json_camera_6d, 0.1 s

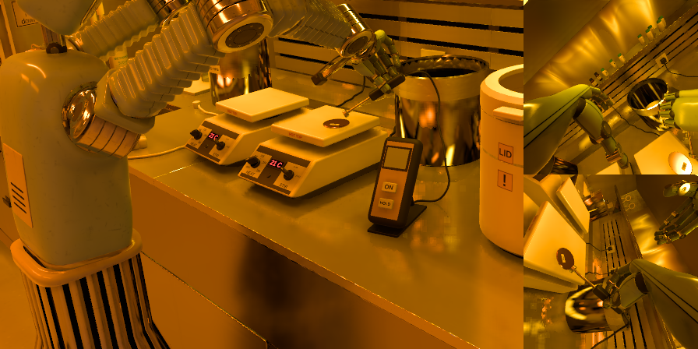R 245 -180 1397, 62 70 36, 0 -45 89, 12, tips 16 75 125, 24 103 127, 6 103 127, -11 103 122, -28 102 106. L 128 -365 1442, 10 92 37, -80 30 -52, 108, tips 16 -23 126, 25 -155 127, 6 -155 127, -11 -156 122, -28 -156 103. Camera 589, -11 -92 -37
{"right": {"position": [0.245, -0.180, 1.397], "rotation": [-0.783, 0.555, 0.281, -0.002, -0.454, 0.891], "gripper": 0.012, "thumb": [0.016, 0.075, 0.125], "index": [0.024, 0.103, 0.127], "middle": [0.006, 0.103, 0.127], "ring": [-0.011, 0.103, 0.122], "little": [-0.028, 0.102, 0.106]}, "left": {"position": [0.128, -0.365, 1.442], "rotation": [0.594, 0.244, -0.767, -0.798, 0.302, -0.521], "gripper": 0.108, "thumb": [0.016, -0.023, 0.126], "index": [0.025, -0.155, 0.127], "middle": [0.006, -0.155, 0.127], "ring": [-0.011, -0.156, 0.122], "little": [-0.028, -0.156, 0.103]}}

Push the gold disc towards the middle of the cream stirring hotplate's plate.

{"right": {"position": [0.248, -0.181, 1.400], "rotation": [-0.776, 0.562, 0.285, -0.015, -0.468, 0.884], "gripper": 0.000, "thumb": [0.018, 0.092, 0.118], "index": [0.023, 0.090, 0.123], "middle": [0.007, 0.097, 0.125], "ring": [-0.011, 0.100, 0.122], "little": [-0.028, 0.102, 0.106]}, "left": {"position": [0.128, -0.365, 1.442], "rotation": [0.593, 0.243, -0.767, -0.798, 0.302, -0.521], "gripper": 0.108, "thumb": [0.016, -0.023, 0.126], "index": [0.025, -0.155, 0.127], "middle": [0.006, -0.155, 0.127], "ring": [-0.011, -0.156, 0.122], "little": [-0.028, -0.156, 0.103]}}
